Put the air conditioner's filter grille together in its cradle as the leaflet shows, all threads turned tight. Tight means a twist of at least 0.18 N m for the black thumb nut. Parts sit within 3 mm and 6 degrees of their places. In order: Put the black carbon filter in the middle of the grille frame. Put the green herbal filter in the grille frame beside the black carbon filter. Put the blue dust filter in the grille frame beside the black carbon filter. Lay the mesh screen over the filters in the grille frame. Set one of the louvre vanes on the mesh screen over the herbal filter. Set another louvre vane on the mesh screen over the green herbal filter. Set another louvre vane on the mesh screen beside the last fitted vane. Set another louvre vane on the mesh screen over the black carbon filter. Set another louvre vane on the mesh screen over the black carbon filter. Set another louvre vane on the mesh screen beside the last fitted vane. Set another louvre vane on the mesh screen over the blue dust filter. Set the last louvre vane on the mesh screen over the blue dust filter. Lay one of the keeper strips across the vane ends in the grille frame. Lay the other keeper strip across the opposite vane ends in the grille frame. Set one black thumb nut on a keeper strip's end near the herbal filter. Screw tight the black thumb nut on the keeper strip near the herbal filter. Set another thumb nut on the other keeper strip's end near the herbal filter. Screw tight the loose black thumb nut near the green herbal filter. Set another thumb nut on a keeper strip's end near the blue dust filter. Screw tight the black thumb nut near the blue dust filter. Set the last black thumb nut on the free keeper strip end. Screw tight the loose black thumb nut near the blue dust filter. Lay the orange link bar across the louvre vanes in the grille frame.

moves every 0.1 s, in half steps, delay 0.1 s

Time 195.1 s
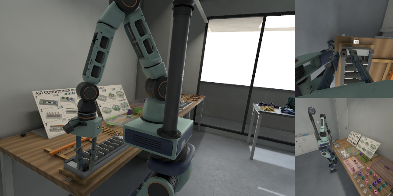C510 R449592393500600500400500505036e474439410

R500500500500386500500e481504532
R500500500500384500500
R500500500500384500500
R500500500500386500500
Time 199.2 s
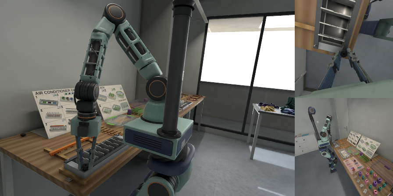C510 R449592393500600500600500495025e459447438

R500502500500616500500
R500502500500614500500
R500502500499616498500e517488467
R500502500499616498500
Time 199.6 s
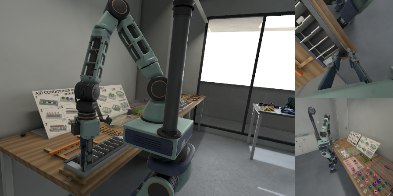C510 R449592393500600500560500420025e464443429

R500502500500616500500
R500502500500616500500e517492469
R500502500500616500500
R500502500498618501500
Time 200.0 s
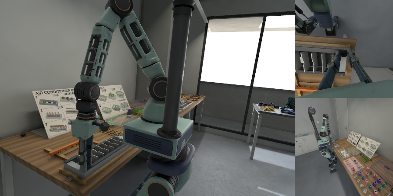C510 R449592393500600500476500403025e468441422

R500502500498616501500
R500502500500616500500
R500502500500616500500
R500502500500616500500
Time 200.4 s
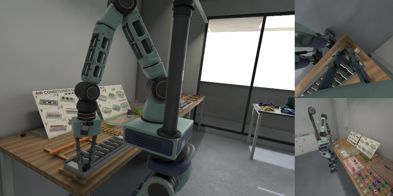C510 R449592393500600500410500457025e472440415

R500502500500616500500
R500502500500612500500e510500478
R500502500500592500500
R500502500500566500511
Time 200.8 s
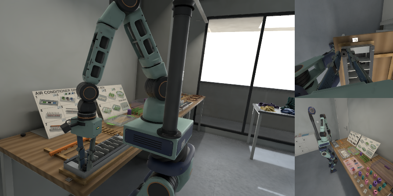C510 R449592393500600500408500539025e475439409

R500502500500534500500
R500502500500510500500
hold
hold
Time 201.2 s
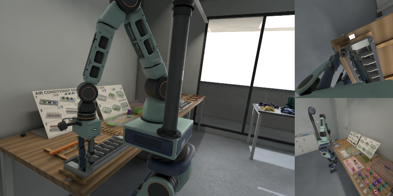C510 R449592393500600500419500559036e476440407

hold
R500500500500476500500
R500500500500448500500
R501500502500418500500
R500500500500394500500
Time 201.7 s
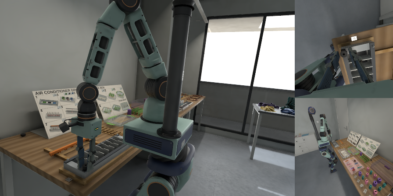C510 R449592393500600500406500535036e475440408

R500500500500386500500
R500500500500386500500
R500500500500384500500
R500500500500384500500
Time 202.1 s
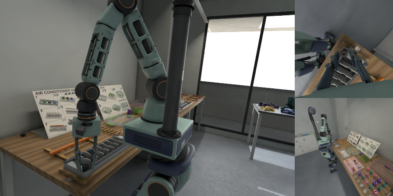C510 R449592393500600500413500452036e472440414

R500500500500384500500
R500500500500384500500
R500500500500386500500e480508534
R500500500500384500500
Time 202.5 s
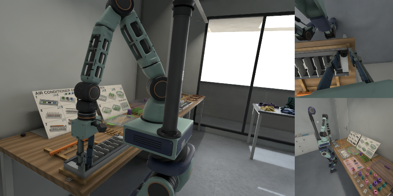C510 R449592393500600500482500402036e469441420

R500500500500384500500
R500500500500384500500
R500500500501384502500e476514540
R500502500501384502500
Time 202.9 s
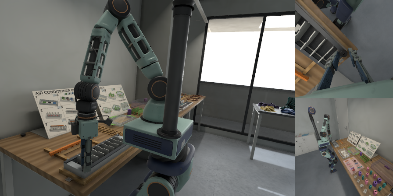C510 R449592393500600500564500423036e465443428

R500500500500384500500
R500500500500384500500
R500500500500384500500
R500500500500384500500
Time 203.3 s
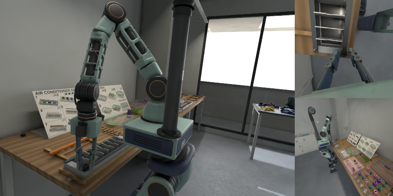C510 R449592393500600500600500501036e460446437

R500500500500384500500
R500500500501384502500
R500500500501386502500e480528536
R500500500500384500500
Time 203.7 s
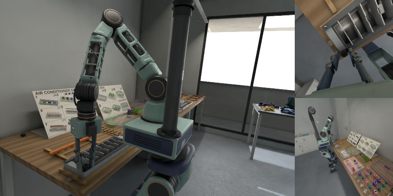C510 R449592393500600500563500578036e455451444

R499502503500384500500
R500502500501388502500
R502500499501410502500
R500500500500434500464
